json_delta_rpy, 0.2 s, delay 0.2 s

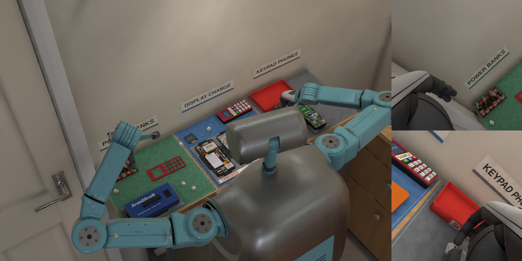R 475 -433 30, 4 0 -100, 99 -15 4, 2, tips 17 34 106, 19 57 108, 7 44 63. L 413 299 324, 0 0 -100, -100 0 0, 96, tips 15 12 123, 21 -106 124, 4 -106 125. Base. Camera -590 612 1551, 58 -33 -74, -53 -84 -4

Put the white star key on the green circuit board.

{"right": {"position": {"x": -9.4, "y": -4.9, "z": 3.7}, "rotation": {"roll": 0.2, "pitch": 0.2, "yaw": 8.3}, "grip": 0.00}}
